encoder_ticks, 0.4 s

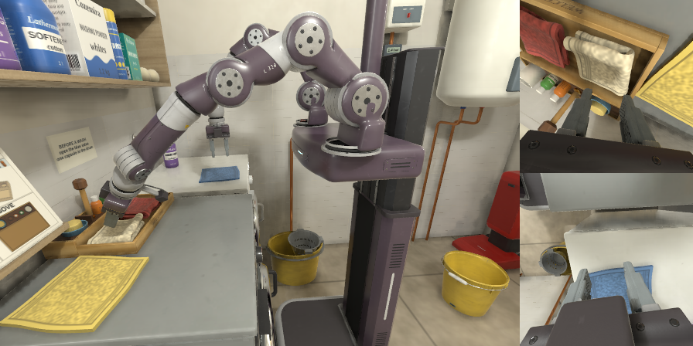R joints 13 12 50 81 0 36 -111, 431 -275 161, 0 0 -100, 99 14 0, 48. L joints 2 46 55 30 62 24 -51, 677 129 107, 56 -34 -75, 7 93 -37, 40. Torso joints 813. Base. Camera 289 707 416, -2 -94 -34, -100 4 -4
2198,2187,2621,2971,2047,2462,785,48,2069,2575,2675,2391,2749,2322,1463,40,813,0,0,2048

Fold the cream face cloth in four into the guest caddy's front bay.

2197,2188,2621,2970,2046,2461,785,48,2006,2231,2807,2674,2674,2166,1513,49,813,0,0,2048
